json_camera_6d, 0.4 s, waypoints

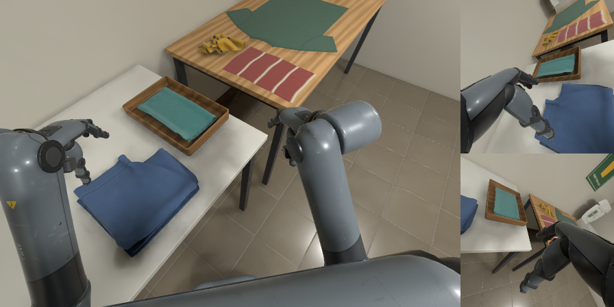R 135 -31 569, -2 48 87, -29 -84 46, 96, tips 17 -13 122, 29 106 124, 6 107 125, -18 107 121. L -312 4 510, 0 48 88, 2 88 -48, 96, tips 17 13 122, 29 -104 124, 6 -107 125, -18 -107 121. Base. Head -9 56. Camera 1500, 0 -56 -83
{"right": {"position": [0.135, -0.031, 0.569], "rotation": [-0.958, 0.238, -0.158, -0.285, -0.842, 0.458], "gripper": 0.096, "thumb": [0.017, -0.013, 0.122], "index": [0.029, 0.106, 0.124], "middle": [0.006, 0.107, 0.125], "ring": [-0.018, 0.107, 0.121]}, "left": {"position": [-0.312, 0.004, 0.510], "rotation": [1.000, -0.022, 0.010, 0.024, 0.877, -0.480], "gripper": 0.096, "thumb": [0.017, 0.013, 0.122], "index": [0.029, -0.104, 0.124], "middle": [0.006, -0.107, 0.125], "ring": [-0.018, -0.107, 0.121]}, "base": [0.000, 0.000, 0.000], "head": [-0.157, 0.979]}

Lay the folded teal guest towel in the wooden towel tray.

{"right": {"position": [0.134, -0.033, 0.573], "rotation": [-0.958, 0.238, -0.159, -0.285, -0.839, 0.463], "gripper": 0.096, "thumb": [0.017, -0.013, 0.122], "index": [0.029, 0.106, 0.124], "middle": [0.006, 0.107, 0.125], "ring": [-0.018, 0.107, 0.121]}, "left": {"position": [-0.312, 0.002, 0.514], "rotation": [1.000, -0.022, 0.009, 0.024, 0.874, -0.485], "gripper": 0.096, "thumb": [0.017, 0.013, 0.122], "index": [0.029, -0.107, 0.124], "middle": [0.006, -0.107, 0.125], "ring": [-0.017, -0.107, 0.121]}, "base": [0.001, 0.000, 0.001], "head": [-0.156, 0.977]}
